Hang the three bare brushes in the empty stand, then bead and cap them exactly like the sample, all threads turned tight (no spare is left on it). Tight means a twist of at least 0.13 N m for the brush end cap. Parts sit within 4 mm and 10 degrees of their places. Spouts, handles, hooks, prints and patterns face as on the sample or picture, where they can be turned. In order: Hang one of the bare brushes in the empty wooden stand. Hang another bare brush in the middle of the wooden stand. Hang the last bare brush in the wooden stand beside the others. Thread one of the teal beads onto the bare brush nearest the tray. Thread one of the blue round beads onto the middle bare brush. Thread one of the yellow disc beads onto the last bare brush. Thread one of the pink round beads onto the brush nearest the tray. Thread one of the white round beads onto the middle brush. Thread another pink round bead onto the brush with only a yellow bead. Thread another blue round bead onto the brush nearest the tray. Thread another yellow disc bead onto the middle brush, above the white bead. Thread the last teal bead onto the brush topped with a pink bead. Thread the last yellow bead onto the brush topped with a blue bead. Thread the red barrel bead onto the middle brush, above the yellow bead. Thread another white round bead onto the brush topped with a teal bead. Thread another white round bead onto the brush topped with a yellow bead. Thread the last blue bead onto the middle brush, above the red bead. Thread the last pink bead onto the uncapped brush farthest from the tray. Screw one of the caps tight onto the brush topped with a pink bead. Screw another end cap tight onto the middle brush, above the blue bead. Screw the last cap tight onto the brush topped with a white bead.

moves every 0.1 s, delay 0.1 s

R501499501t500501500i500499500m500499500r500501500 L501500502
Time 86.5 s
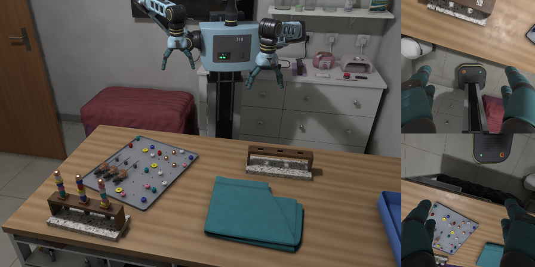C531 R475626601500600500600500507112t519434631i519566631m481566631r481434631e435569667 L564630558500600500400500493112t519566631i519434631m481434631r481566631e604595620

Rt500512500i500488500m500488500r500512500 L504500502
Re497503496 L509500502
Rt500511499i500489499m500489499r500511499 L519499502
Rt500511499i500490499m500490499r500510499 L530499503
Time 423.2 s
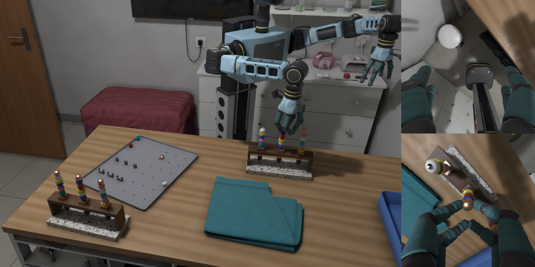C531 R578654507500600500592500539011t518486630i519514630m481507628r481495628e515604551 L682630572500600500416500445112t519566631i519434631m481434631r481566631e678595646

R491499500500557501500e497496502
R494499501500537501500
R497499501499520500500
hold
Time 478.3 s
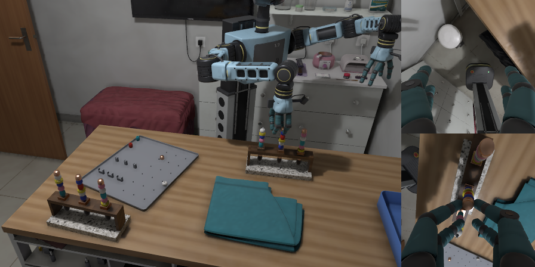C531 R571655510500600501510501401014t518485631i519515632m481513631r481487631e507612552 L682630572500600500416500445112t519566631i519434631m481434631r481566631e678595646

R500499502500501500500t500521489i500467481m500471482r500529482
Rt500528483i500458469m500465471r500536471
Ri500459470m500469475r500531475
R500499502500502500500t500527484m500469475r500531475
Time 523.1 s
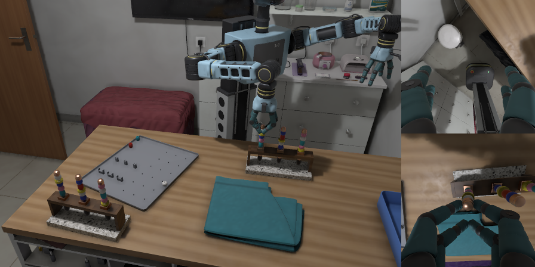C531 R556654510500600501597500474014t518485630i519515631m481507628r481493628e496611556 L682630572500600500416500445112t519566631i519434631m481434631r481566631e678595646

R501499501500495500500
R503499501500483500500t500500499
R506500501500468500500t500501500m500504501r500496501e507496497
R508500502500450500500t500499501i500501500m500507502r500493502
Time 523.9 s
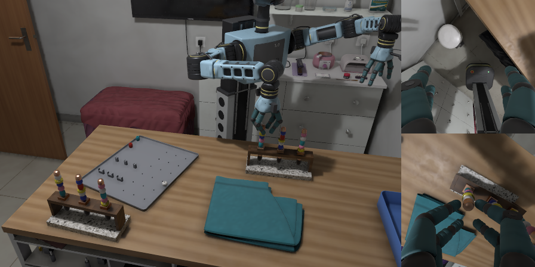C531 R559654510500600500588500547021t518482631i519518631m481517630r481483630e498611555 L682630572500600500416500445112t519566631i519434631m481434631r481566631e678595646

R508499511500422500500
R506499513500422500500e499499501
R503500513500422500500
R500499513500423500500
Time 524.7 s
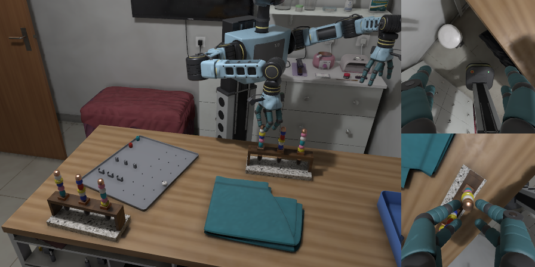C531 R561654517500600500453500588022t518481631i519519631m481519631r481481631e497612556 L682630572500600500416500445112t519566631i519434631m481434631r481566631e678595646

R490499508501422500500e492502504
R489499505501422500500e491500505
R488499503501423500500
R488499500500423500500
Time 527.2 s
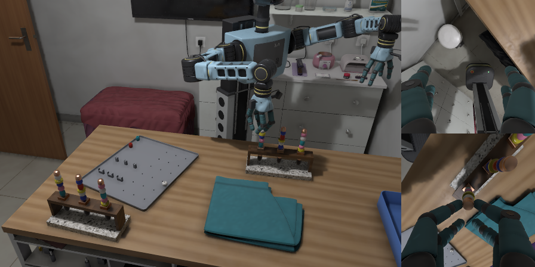C531 R553654512500600500552500415014t518485631i519516631m481513631r481487631e493614557 L682630572500600500416500445112t519566631i519434631m481434631r481566631e678595646

R499500504500517500500t501516492i500473486m500476487r500524487
R499500506500532500500t501522487i500463477m500469479r500531479
R499499509499550500500i500465478m500474482r500526482
R499499512499563500500t500522489i500464478m500474482r500526482
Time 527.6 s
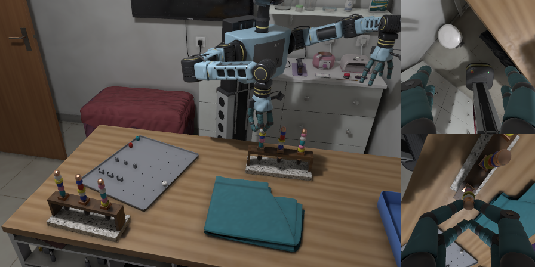C531 R553654513500600500534500406010t519488630i519514630m481505628r481495628e492614558 L682630572500600500416500445112t519566631i519434631m481434631r481566631e678595646

R500499513500572500500i500464477e496496503
R502499513500576500500e499497501
R505499512500577500500e501496500
R507499511500577500500
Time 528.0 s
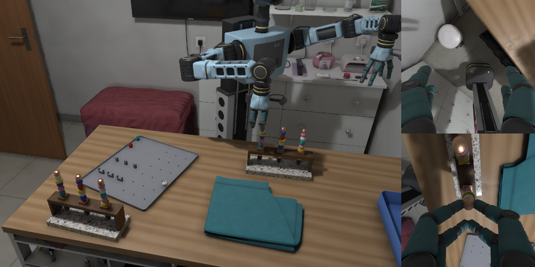C531 R553654517500600500451500413010t519488630i519514630m481505628r481495628e491613559 L682630572500600500416500445112t519566631i519434631m481434631r481566631e678595646

R509499509500577500500
R510499507500578500500
R512499505500578500500
R512499503500578500500
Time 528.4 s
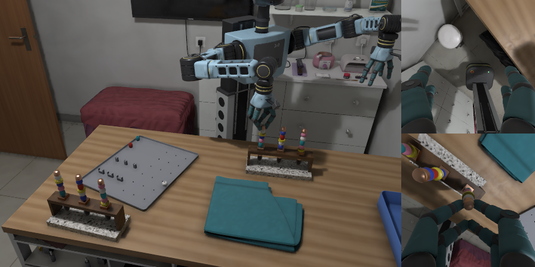C531 R556654519500600500403500478010t519488630i519514630m481505628r481495628e492613558 L682630572500600500416500445112t519566631i519434631m481434631r481566631e678595646

R512499500500578500500
R511499498500577500500e512495494
R510499496500577500500e511494495
R509499494499577500500
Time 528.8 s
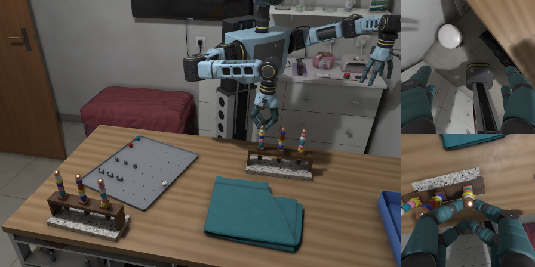C531 R560654518500600501418500557010t519488630i519514630m481505628r481495628e495612557 L682630572500600500416500445112t519566631i519434631m481434631r481566631e678595646

R507499492499578500500
R505499491500578500500
R503499490500578500500
R500499490500578500500
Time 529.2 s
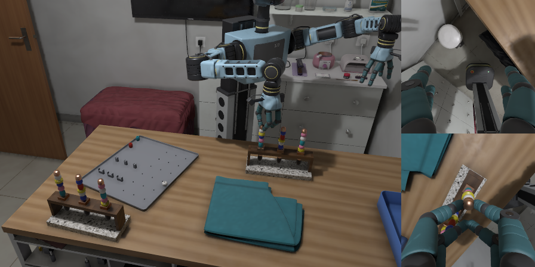C531 R562654515500600500477500597010t519488630i519514630m481505628r481495628e497612556 L682630572500600500416500445112t519566631i519434631m481434631r481566631e678595646

R497499490500577501500e507497497
R495499491500577501500e504495499
R493499492500577501500
R491499493499578500500
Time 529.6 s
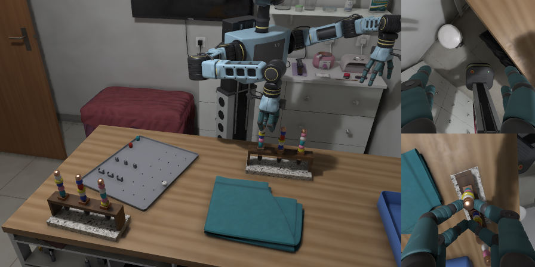C531 R561654512500600501565499576010t519488630i519514630m481505628r481495628e499611555 L682630572500600500416500445112t519566631i519434631m481434631r481566631e678595646

R490499495499578500500
R489499497499576500500
R490499500500567500500
R491499501500555500500
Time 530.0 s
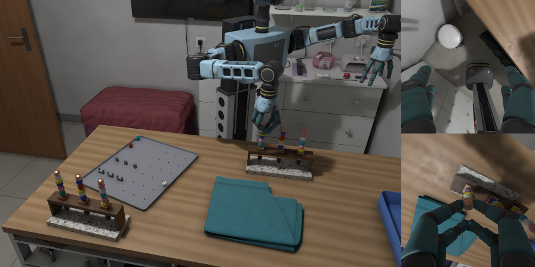C531 R558654510500600500599500515010t519488630i519514630m481505628r481495628e497611556 L682630572500600500416500445112t519566631i519434631m481434631r481566631e678595646

R494499502500536500500
Ri501464477
Ri501464477
Ri501464477
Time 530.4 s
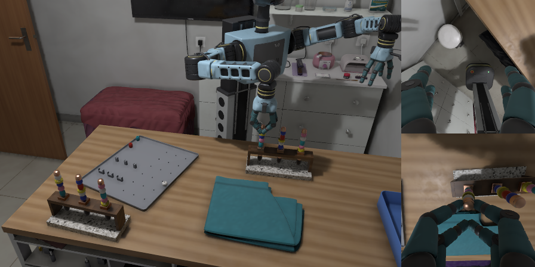C531 R556654510501600500597500475010t519488630i519514630m481505628r481495628e496611556 L682630572500600500416500445112t519566631i519434631m481434631r481566631e678595646

Ri501464477
Ri501464477
Ri502464477
Ri502464477
Rt500512495i501480491m500486492r500514492
Rt500501500i500501500m500501500r500501500
Rt500498500i500502500m500502500r500498500
Rt500496500i500504500m500504500r500496500
R501499501500499500500t500496500r500496500
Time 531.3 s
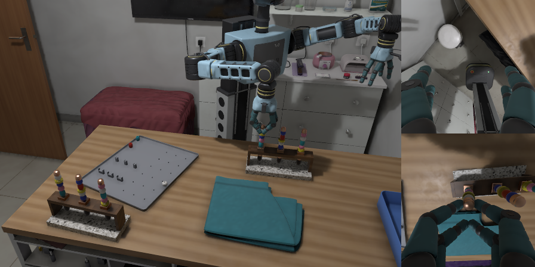C531 R556654510500600500597500475015t519486630i519517631m481508628r481493628e496611556 L682630572500600500416500445112t519566631i519434631m481434631r481566631e678595646

R501499501500498500500
R502499501500489500500m500506501r500494501
R504499501500476500500t500499500m500508502r500493502
R507500501500458500500t500499500m500508502r500493502
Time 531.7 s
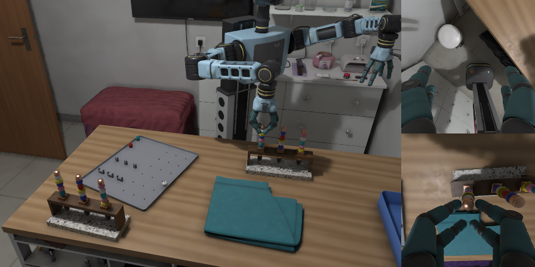C531 R556654510500600500597500478020t519483631i519519631m481511628r481489629e496611556 L682630572500600500416500445112t519566631i519434631m481434631r481566631e678595646

R509500502500443500500t500498501r500494502e509497496
R510499504500432500500m500503501
R510499506500426500500t500499500i500501500m500502501
R510499509500424500500
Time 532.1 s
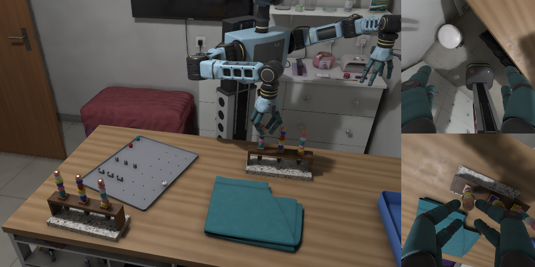C531 R559655510500600501596500529022t519481631i519519631m481518630r481482631e498611555 L682630572500600500416500445112t519566631i519434631m481434631r481566631e678595646

R509499511500423500500
R507499512500423500500
R504499513500423500500e498501501
R501500513500422499500e496499502
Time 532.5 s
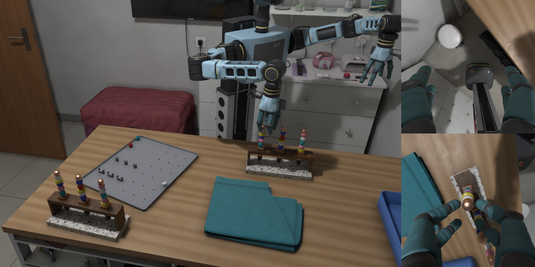C531 R562654513500600500534500594023t519481631i519520631m481519631r481481631e499612555 L682630572500600500416500445112t519566631i519434631m481434631r481566631e678595646

R499499513500422499500
R496499513500422500500
R494499512500423500500
R492500511500423500500
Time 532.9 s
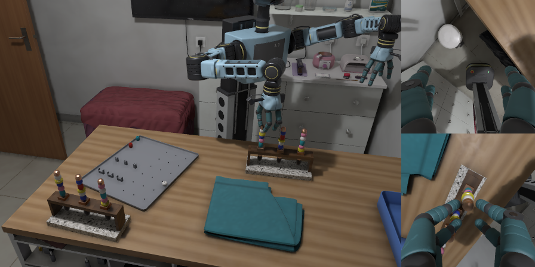C531 R562654516500600500462500592023t519481631i519520631m481519631r481481631e497611556 L682630572500600500416500445112t519566631i519434631m481434631r481566631e678595646

R491499509500423500500
R489499507500423500500
R488499504500422500500
R488499501500422500500e493500504
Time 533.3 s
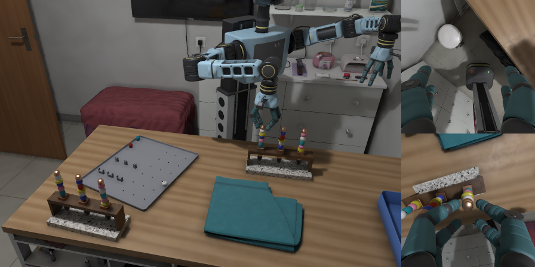C531 R558654519500600500403500525023t519481631i519520631m481519631r481481631e493613557 L682630572500600500416500445112t519566631i519434631m481434631r481566631e678595646

R488500499500422500500
R489499497500423500500
R490499495500423500500
R491499493500423500500
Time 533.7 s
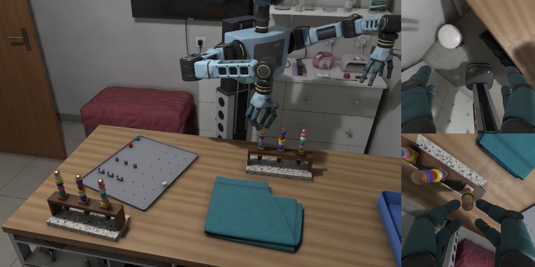C531 R555655519500600500412500453023t519481631i519520631m481519631r481481631e491613558 L682630572500600500416500445112t519566631i519434631m481434631r481566631e678595646

R493500491500422500500
R496500490500422500500
R499499489500422500500e507499496
R501499490500428500500e509497495
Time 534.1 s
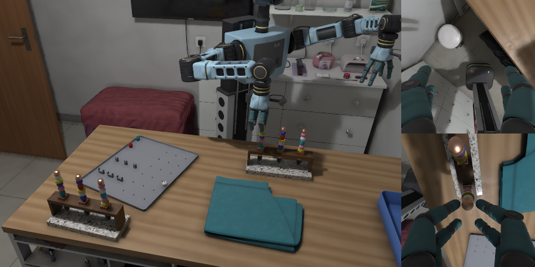C531 R553655515500600500485500401023t519481631i519520631m481519631r481481631e491614558 L682630572500600500416500445112t519566631i519434631m481434631r481566631e678595646

R502499492500438500500e508496496
R502499495500454500500
hold
R501499500499487500500
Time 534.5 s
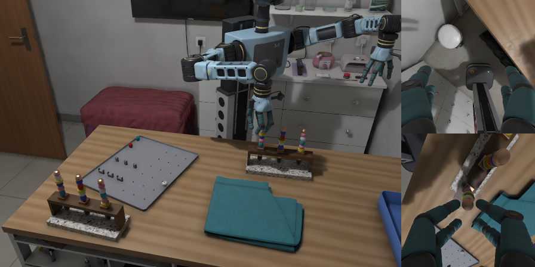C531 R553655512500600500543500410023t519481631i519520631m481519631r481481631e493613558 L682630572500600500416500445112t519566631i519434631m481434631r481566631e678595646

hold
R500499501
hold
hold
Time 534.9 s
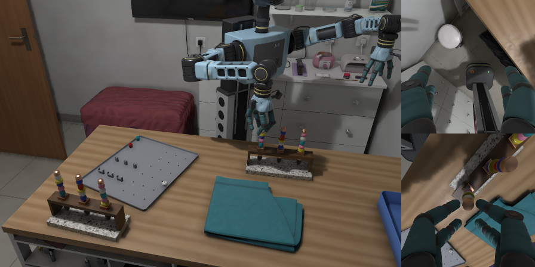C531 R553655512500600500554500416023t519481631i519520631m481519631r481481631e493613557 L682630572500600500416500445112t519566631i519434631m481434631r481566631e678595646

Rt500504500i500495500m500495500r500505500
hold
R500499502500501500500t500504500m500495500r500505500
Rt500504500i500495500m500495500r500505500
R500499502500502500500t500504500i500495500m500496500r500504500
R500499502500505500500t500504498i500493497m500494497r500507497
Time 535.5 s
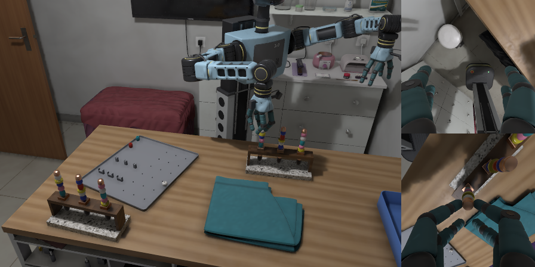C531 R553654512500600500553500415015t519485631i519515631m481514631r481487631e493613558 L682630572500600500416500445112t519566631i519434631m481434631r481566631e678595646

R499499504500518500500t500513494i500479489m500481490r500519490
R498500506500533500500t500521489i500467480m500471482r500529481
R498499509500551500500t500523487i500466478m500473481r500527481
R499499512500565500500t500523488i500466478m500474482
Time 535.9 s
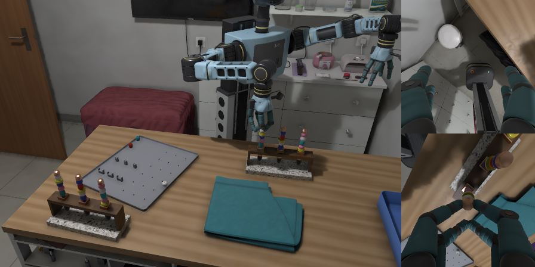C531 R553655513500600500534500406010t519487630i519513630m481505628r481495628e492614558 L682630572500600500416500445112t519566631i519434631m481434631r481566631e678595646

R501499513500573500500m500474482r500526482
R503499514500577500500i500465478
R505499513500579500500e499497501
R507499511500580500500
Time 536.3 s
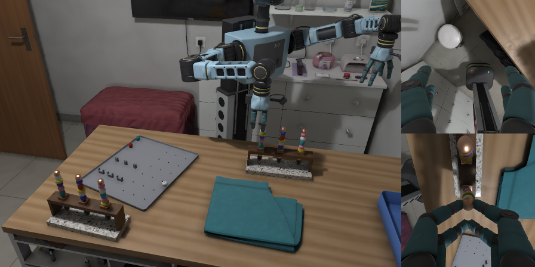C531 R553655516500600500469500405010t518487630i519513630m481505628r481495628e491614559 L682630572500600500416500445112t519566631i519434631m481434631r481566631e678595646

R509499509500580500500
R511499507500580500500
R512499505500580500500
R512499502500578500500
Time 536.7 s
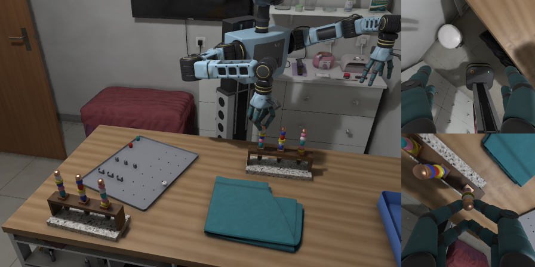C531 R556655519500600500408500461010t518487630i519513631m481505628r481495628e491613558 L682630572500600500416500445112t519566631i519434631m481434631r481566631e678595646

R511499500500572500500
R509499499500563500500e510495495
R508499498500556500500
R506499497499550500500
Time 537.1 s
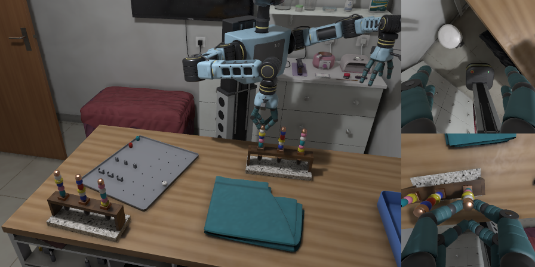C531 R559655518500600500411500545010t518487630i519513631m481505628r481495628e495612557 L682630572500600500416500445112t519566631i519434631m481434631r481566631e678595646

R506499497499547500500
R505499496499545500500
R499499502500496500500
hold
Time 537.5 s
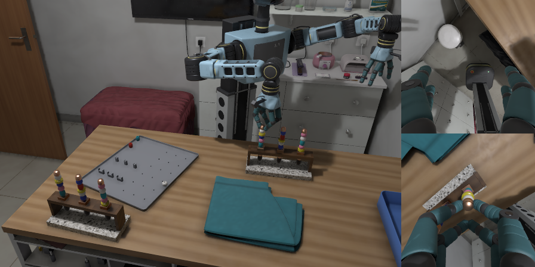C531 R561655517500600500439500579010t518487630i519513631m481505628r481495628e496612556 L682630572500600500416500445112t519566631i519434631m481434631r481566631e678595646

hold
hold
hold
R501499500500508500500
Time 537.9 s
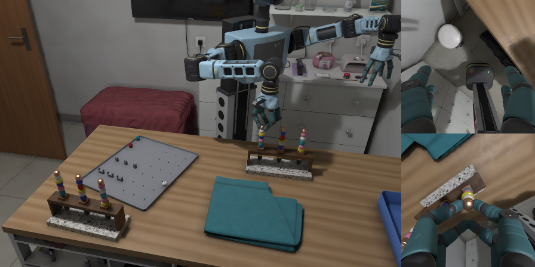C531 R560655518500600500428500569010t518487630i519513631m481505628r481495628e495612556 L682630572500600500416500445112t519566631i519434631m481434631r481566631e678595646

R502499499500517500500t500526486i499460471m500469477r500531476
R503499498500524500500t500527485i499459469m500468475r500532475
R503499498500525500500i499459469
R502499499499519500500i499459469
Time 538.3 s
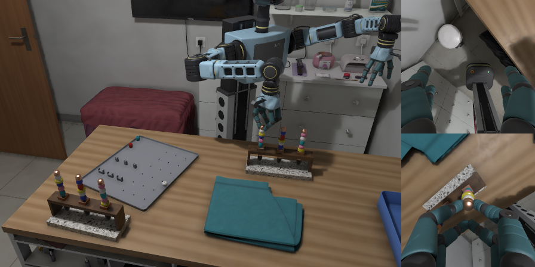C531 R561655517500600501437499578010t518487630i519513631m481505627r481495628e496612556 L682630572500600500416500445112t519566631i519434631m481434631r481566631e678595646

Ri499459469
Ri499459469r500532474
hold
hold
